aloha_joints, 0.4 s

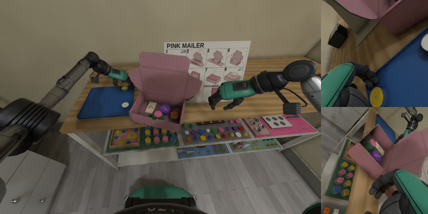R joints 21 58 -1 121 86 -82 -46, 434 -247 107, 20 -5 -98, 25 97 0, 31, tips 15 24 124, 24 70 126, 7 70 126, -10 40 66, -22 39 60. L joints 71 28 -45 47 85 -74 -80, 668 222 21, 21 3 -98, -17 99 0, 55, tips 14 -12 124, 24 -82 125, 7 -82 126, -10 -40 66, -21 -39 59. Torso joints 241. Base. Head 0 41. Camera 139 0 440, 66 0 -75, 0 -100 0
[1.234, 0.493, -0.789, 0.814, 1.483, -1.287, -1.402, 0.58, 0.014, -0.012, 0.124, 0.024, -0.082, 0.125, 0.007, -0.082, 0.126, -0.010, -0.040, 0.066, -0.021, -0.039, 0.059, 0.361, 1.009, -0.025, 2.116, 1.508, -1.439, -0.809, 0.33, 0.015, 0.024, 0.124, 0.024, 0.070, 0.126, 0.007, 0.070, 0.126, -0.010, 0.040, 0.066, -0.022, 0.039, 0.060, 0.241, 0.000, 0.000, 0.000, 0.001, 0.719]

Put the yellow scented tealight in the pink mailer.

[1.234, 0.493, -0.789, 0.814, 1.483, -1.287, -1.402, 0.44, 0.015, -0.018, 0.124, 0.023, -0.075, 0.125, 0.007, -0.074, 0.126, -0.010, -0.040, 0.066, -0.021, -0.039, 0.060, 0.362, 1.009, -0.025, 2.116, 1.508, -1.439, -0.809, 0.33, 0.015, 0.024, 0.124, 0.024, 0.071, 0.126, 0.007, 0.070, 0.126, -0.010, 0.040, 0.066, -0.021, 0.039, 0.060, 0.241, 0.000, 0.000, 0.000, -0.002, 0.719]
